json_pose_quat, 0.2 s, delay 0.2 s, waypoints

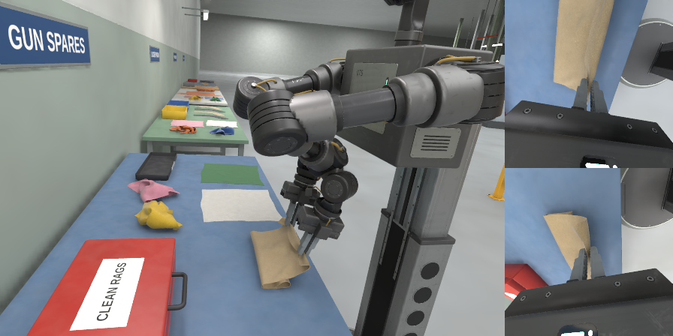R 289 -47 888, 27 14 -95, -96 3 -26, 8. L 295 107 886, 26 -15 -95, -96 4 -27, 8. Base. Camera 587 791 1351, -18 -93 -32, -98 17 7
{"right": {"position": [0.289, -0.047, 0.888], "rotation": [0.145, -0.694, 0.704, -0.045], "gripper": 0.008}, "left": {"position": [0.295, 0.107, 0.886], "rotation": [0.043, -0.678, 0.719, -0.145], "gripper": 0.008}, "base": [0.000, 0.000, 0.000]}

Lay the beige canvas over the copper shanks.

{"right": {"position": [0.275, -0.047, 0.841], "rotation": [0.148, -0.694, 0.702, -0.055], "gripper": 0.007}, "left": {"position": [0.281, 0.108, 0.840], "rotation": [0.045, -0.678, 0.719, -0.144], "gripper": 0.006}}
